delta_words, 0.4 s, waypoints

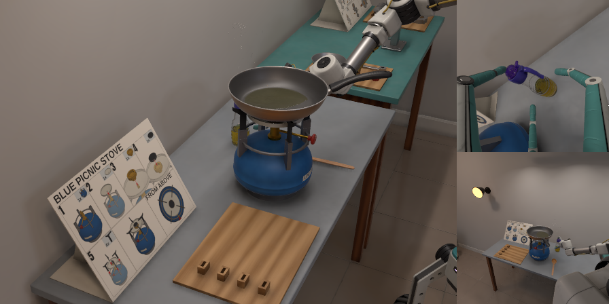R 85 962 1783, -83 55 7, 55 82 12, 117, tips 0 -72 199, 53 31 199, -53 30 199. Base. Camera 1089, 1 53 85, 100 -1 0

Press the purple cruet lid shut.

R right 2 down 23 away 1 tipright 2 close 13t500527501i500500500m500500500 B500500500
